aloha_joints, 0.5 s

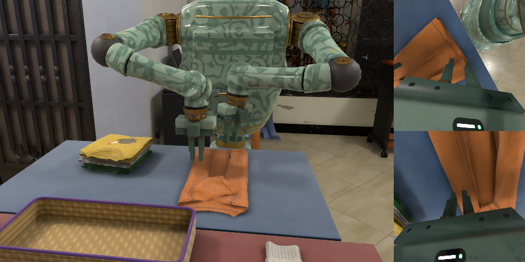R joints 91 26 -107 107 -128 86 -117, 421 -83 43, 0 2 -100, 7 100 2, 14. L joints 80 18 -101 126 -145 97 -55, 282 9 53, -2 -12 -99, -69 72 -7, 26. Torso joints 292. Base. Camera 1334 49 437, -94 -13 -32, -14 99 0
[1.395, 0.314, -1.768, 2.206, -2.539, 1.692, -0.958, 0.23, 1.589, 0.462, -1.860, 1.876, -2.235, 1.498, -2.046, 0.13, 0.292, 0.000, 0.000, 0.000]

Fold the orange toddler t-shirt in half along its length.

[1.334, 0.424, -1.729, 2.285, -2.607, 1.691, -0.771, 0.23, 1.545, 0.564, -1.807, 1.997, -2.275, 1.510, -1.765, 0.13, 0.292, 0.000, 0.000, 0.000]
